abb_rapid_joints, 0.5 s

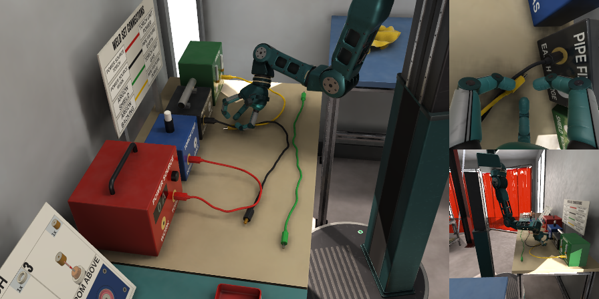R joints 47 7 89 37 -110 7, 436 -188 28, 66 2 -75, 40 -85 33, 34, tips 0 -25 136, 22 13 136, -22 13 137. Torso joints 789. Base. Camera 543 1099 943, -5 -78 -62, -99 10 -5
MoveAbsJ [47.4,7.4,89.2,36.8,-109.5,6.8], vmax, fine, tool0;
g_MoveTo 33.5;
Set_thumb [0.0,-24.9,136.4];
Set_index [21.7,12.5,136.2];
Set_middle [-21.9,12.6,136.5];
Set_torso [789.3];
Set_base [0.0,0.0,0.0];

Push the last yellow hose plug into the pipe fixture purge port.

MoveAbsJ [47.2,7.2,86.4,36.1,-107.0,5.3], vmax, fine, tool0;
g_MoveTo 24.4;
Set_thumb [0.0,-20.3,136.0];
Set_index [17.7,10.5,136.2];
Set_middle [-17.9,9.6,136.5];
